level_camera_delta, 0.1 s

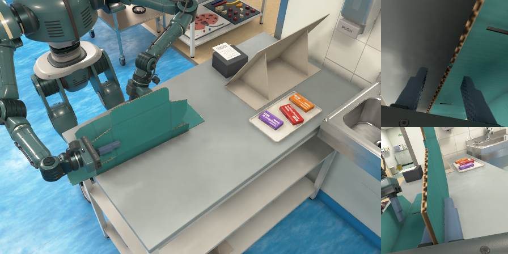R -248 886 751, 83 9 55, 55 3 -83, 3. L -227 989 990, -28 89 -37, 60 -15 -79, 48. Base. Camera 1888, 0 73 68, 100 1 0

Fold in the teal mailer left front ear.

R501504501500500501497 L535503527498498497510 B500500500
